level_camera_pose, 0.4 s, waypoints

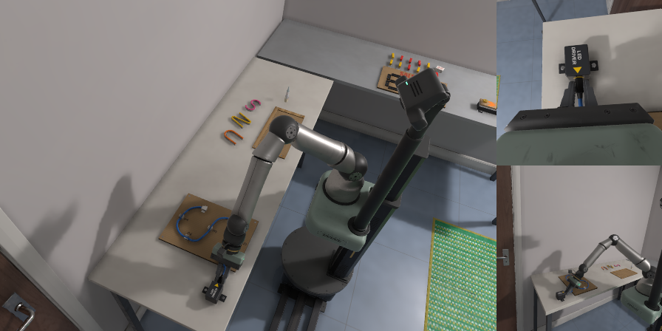R -9 1250 510, -23 79 -56, -92 0 39, 15. Base. Camera 1276, 6 76 64, 100 -7 0
R498813377477579444408500539015 B500500500

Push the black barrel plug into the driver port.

R498813377476578443408500539007
